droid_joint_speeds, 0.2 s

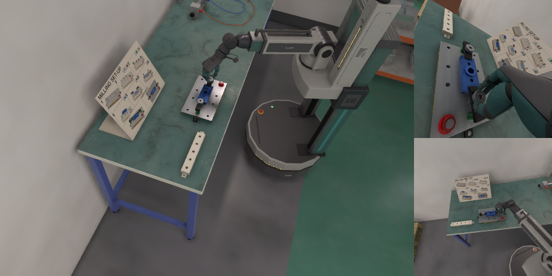R joints -9 96 43 15 -62 -26, 650 156 92, 0 0 -100, 85 53 0, 25, tips 15 26 123, 24 66 123, 7 66 125, -9 31 78, -18 32 70. Torso joints 590. Base. Camera 788 1432 1415, -7 -55 -83, -100 2 7

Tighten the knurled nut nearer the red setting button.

[0.00, 0.00, 0.000, 0.00, 0.00, 0.00, 0.91, 0.015, 0.120, -0.052, -0.007, -0.061, -0.015, -0.005, -0.061, -0.025, 0.000, -0.005, -0.017, 0.009, -0.006, -0.019, 0.000, 0.000, 0.000, 0.00]
